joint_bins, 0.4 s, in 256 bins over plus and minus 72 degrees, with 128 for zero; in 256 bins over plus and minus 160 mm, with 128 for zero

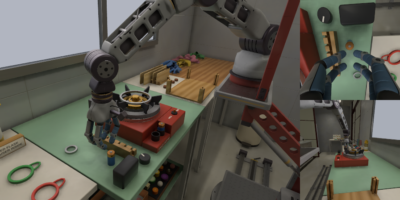R joints -62 63 68 -1 49 -27, 559 624 83, 1 0 -100, 1 100 0, 17, tips 19 -16 146, 18 16 147, -18 16 147, -18 -17 146. Torso joints 512. Base. Camera 184 1005 486, 44 -79 -43, -86 -51 6

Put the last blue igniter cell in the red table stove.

125 130 132 130 122 129 35 128 128 128 128 128 128 128 128 128 128 128 128 128 128 128 128
